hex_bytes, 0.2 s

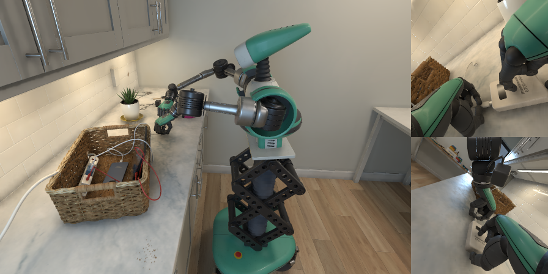R -221 554 1219, -10 94 -32, -20 -33 -92, 24, tips 15 19 124, 15 74 126, 6 43 74, -10 40 66, -22 39 59. L -231 575 1104, -9 100 -4, 97 9 21, 0, tips 14 -38 107, 20 -50 108, 7 -44 67, -10 -41 60, -21 -40 54. Base. Camera 1494, 0 47 88, 100 -1 0

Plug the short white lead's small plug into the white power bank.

800800800800800800C6A80080080080080080080080080080080080080080080080F8077F8800800800FFF800800800800800800800800800800800800800800800800800800
